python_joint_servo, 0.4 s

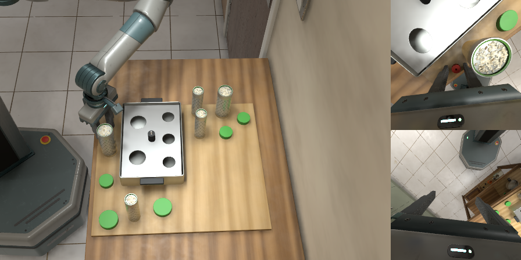R joints 110 58 -88 129 -70 98 -108, 441 -280 321, 0 0 -100, 0 100 0, 128. L joints 76 59 -103 136 -114 78 98, 402 273 27, 1 1 -100, 30 -95 0, 47. Torso joints 740. Base. Camera 1124 -74 1252, -37 39 -85, 68 73 4
right.servo_j([1.928, 1.018, -1.543, 2.252, -1.214, 1.707, -1.881])
right.gripper.move(0.128)
left.servo_j([1.333, 1.023, -1.803, 2.365, -1.987, 1.366, 1.709])
left.gripper.move(0.047)
torso.move(0.740)
base.move(0.000, 0.000, 0.000)

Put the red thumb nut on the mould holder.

left.servo_j([1.330, 1.023, -1.804, 2.364, -1.990, 1.365, 1.708])
left.gripper.move(0.007)
